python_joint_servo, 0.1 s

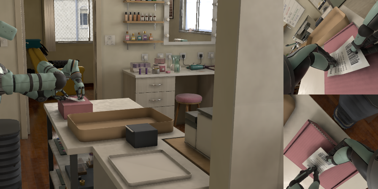R joints 100 12 -68 95 114 -134 -31, 459 87 102, 88 -8 -47, -47 -6 -88, 0, tips 12 34 104, 16 42 105, 4 42 104. L joints 60 24 -11 96 107 -127 24, 537 88 92, 0 0 -100, -35 94 0, 0, tips 11 -33 104, 18 -39 104, 4 -40 104. Torso joints 201. Base. Camera 160 -2129 567, 32 93 -20, 95 -32 1
right.servo_j([1.749, 0.218, -1.183, 1.659, 1.997, -2.340, -0.540])
right.gripper.move(0.000)
right.move_thumb(0.012, 0.034, 0.104)
right.move_index(0.016, 0.042, 0.105)
right.move_middle(0.004, 0.042, 0.104)
left.servo_j([1.051, 0.424, -0.185, 1.683, 1.864, -2.212, 0.419])
left.gripper.move(0.000)
left.move_thumb(0.011, -0.033, 0.104)
left.move_index(0.018, -0.039, 0.104)
left.move_middle(0.004, -0.040, 0.104)
torso.move(0.201)
base.move(0.000, 0.000, 0.000)

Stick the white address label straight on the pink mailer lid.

right.servo_j([1.750, 0.218, -1.182, 1.658, 1.998, -2.341, -0.542])
right.move_thumb(0.016, 0.049, 0.098)
right.move_index(0.016, 0.032, 0.101)
right.move_middle(0.004, 0.039, 0.103)
left.servo_j([1.046, 0.420, -0.183, 1.680, 1.856, -2.210, 0.411])
left.move_thumb(0.016, -0.064, 0.086)
left.move_index(0.016, -0.021, 0.093)
left.move_middle(0.005, -0.031, 0.099)
